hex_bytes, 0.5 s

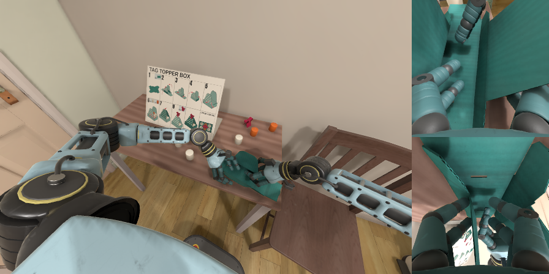R 193 523 275, -52 77 37, -58 0 -82, 27, tips 18 -24 132, 19 20 131, -19 20 131, -19 -20 131. L 106 541 272, 63 69 -37, -52 2 -85, 60, tips 19 38 131, 19 -38 131, -19 -35 131, -19 38 131. Base. Head 27 48. Camera 569, 0 74 67, 100 0 0

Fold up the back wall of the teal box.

7FE6136F1813844890A6180778E8048008627FF80086A80180079D7FF7FC8027FF80080080075D8008008008007F48098007E4800800800800800800800800800
